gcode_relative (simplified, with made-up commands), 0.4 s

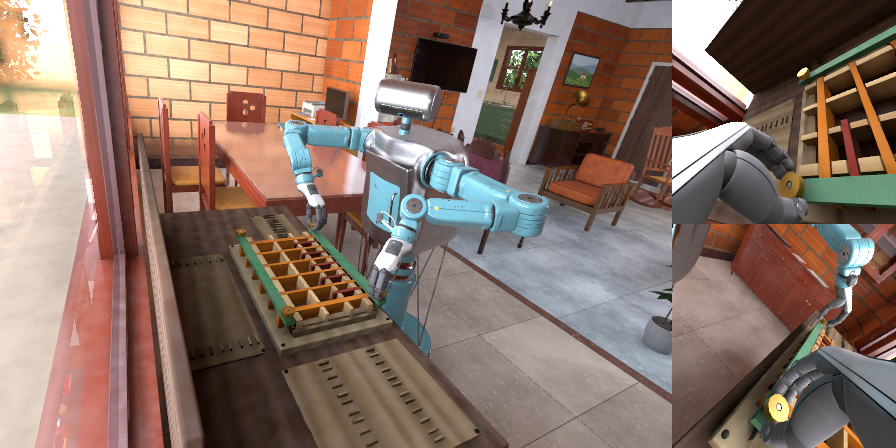R 449 34 71, 0 0 -100, -9 100 0, 33, tips 15 23 124, 24 71 125, 6 71 125. L 449 446 72, 0 0 -100, -81 -58 0, 34, tips 15 -22 125, 24 -71 125, 6 -72 126. Base. Camera 972 1068 586, -47 -79 -40, -88 46 13

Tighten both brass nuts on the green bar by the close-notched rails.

T1 G91 G1 X0.4 Y0.0 Z0.9 A0.2 B0.4 C35.5 S29.1
T1 M100 (thumb) -0.6 3.6 0.1
T1 M100 (index) -1.0 -2.3 0.0
T1 M100 (middle) 0.0 -3.1 0.0
T2 G91 G1 X0.6 Y-0.7 Z0.0 A0.0 B-0.4 C35.7 S29.6
T2 M100 (thumb) -0.1 -4.2 0.0
T2 M100 (index) 0.0 1.9 0.0
T2 M100 (middle) 0.0 4.9 -1.0
